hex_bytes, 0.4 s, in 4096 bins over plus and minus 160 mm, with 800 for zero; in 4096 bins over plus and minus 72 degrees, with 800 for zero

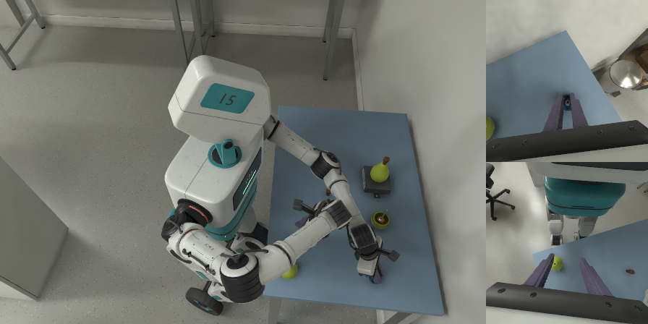R 132 1085 488, -32 92 21, 54 -1 84, 64. L 430 1272 412, 39 90 -18, -42 0 -91, 17. Base. Camera 1294, -2 81 58, 100 3 0

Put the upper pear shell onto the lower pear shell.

7DE7ED8467FE82880F7F78127D37C4800800800FF5800800800
